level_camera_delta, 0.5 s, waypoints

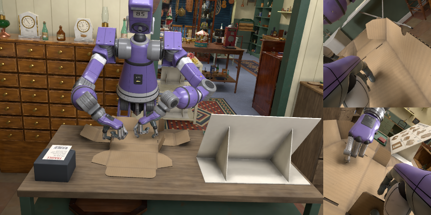R -165 596 1193, 10 99 3, 99 -10 -6, 21, tips 17 18 106, 17 65 108, 6 43 74, -10 40 66. L -36 622 1306, 1 99 -11, 99 1 12, 39, tips 15 -10 115, 15 -84 116, 6 -44 75, -10 -40 66. Base. Camera 630, 2 33 94, 100 -7 0

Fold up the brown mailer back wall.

R474499494502495504496t499500500i501491500m500501500r500500500 L501506501501500499504t499502501i500497501m501500500r501500500 B500500500
